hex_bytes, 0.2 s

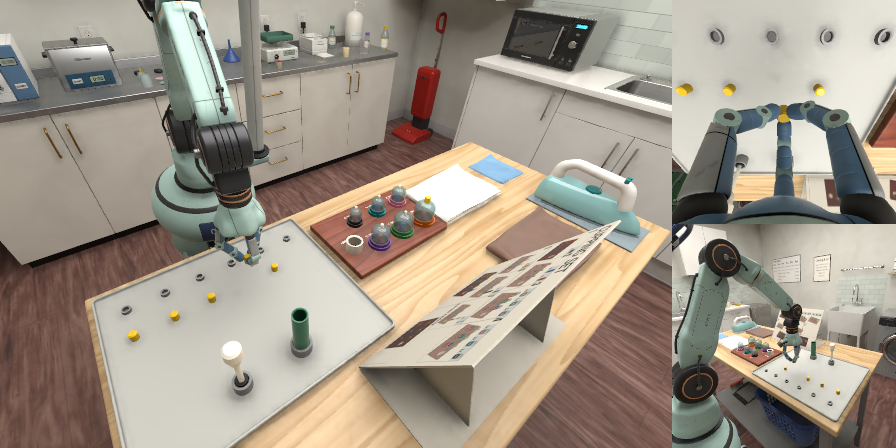R -170 497 470, 0 100 0, 99 0 13, 10, tips 0 -13 144, 11 6 144, -11 7 144. Base. Camera 588, 2 65 76, 100 -4 0

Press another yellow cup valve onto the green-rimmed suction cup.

88B9AA68F800800800FFF800800800800800800800800800800800800
